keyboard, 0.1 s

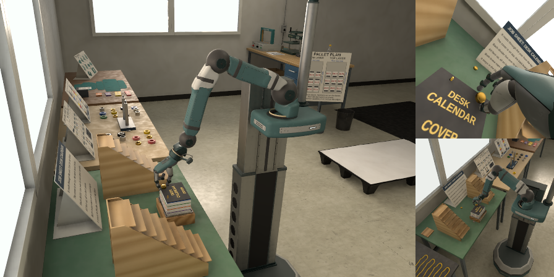R -179 790 1346, 0 100 0, -97 0 -25, 11, tips 3 29 124, 28 64 126, 7 45 70. Base. Camera 1750, 1 38 92, 100 -2 0

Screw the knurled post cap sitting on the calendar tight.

> x8 thumb 3 2 0 index -1 -2 -1
